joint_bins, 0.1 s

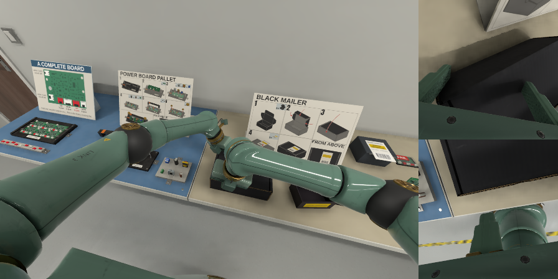R joints 64 14 -85 100 85 -98 116, 397 30 125, 15 17 -97, -1 -99 -17, 0. L joints 70 8 -93 37 130 -63 4, 571 27 63, 2 -53 -85, -49 -75 45, 108. Torso joints 445. Base. Camera 113 19 633, 68 16 -72, 23 -97 0

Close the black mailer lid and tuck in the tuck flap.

128 128 128 128 128 128 128 0 127 127 129 125 128 127 126 250 128 128 128 128
